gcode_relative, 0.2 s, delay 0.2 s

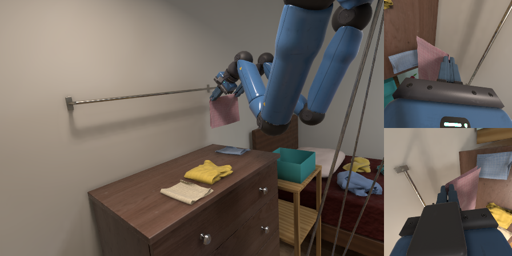R 579 -244 508, 76 -1 -65, -65 0 -76, 8. L 579 -42 507, 77 0 -64, 64 0 77, 2. Base. Camera -78 763 558, 70 -69 -18, -71 -70 -10

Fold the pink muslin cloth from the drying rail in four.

T1 G91 G1 X-0.2 Y0.4 Z-2.3 A0.0 B0.0 C0.0 S4.7
T2 G91 G1 X0.1 Y0.0 Z-1.8 A0.0 B0.0 C0.0 S4.6
